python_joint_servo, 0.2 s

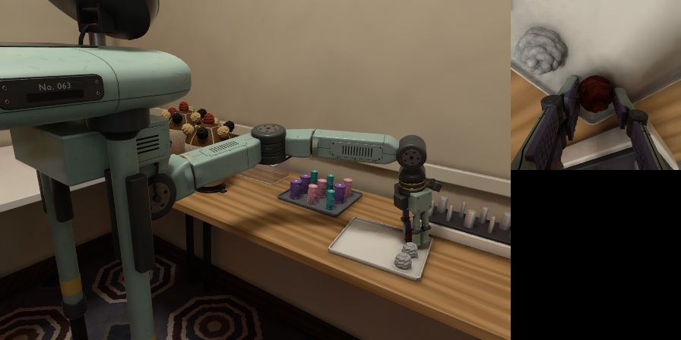R joints 9 99 92 65 90 81 -39, 756 -457 32, 19 -14 -97, 57 82 0, 38. Torso joints 581. Base. Camera -214 -633 518, 75 56 -34, 61 -79 3
arm.servo_j([0.151, 1.720, 1.599, 1.132, 1.573, 1.420, -0.681])
arm.gripper.move(0.038)
torso.move(0.581)
base.move(0.000, 0.000, 0.000)

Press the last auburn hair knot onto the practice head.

arm.gripper.move(0.026)
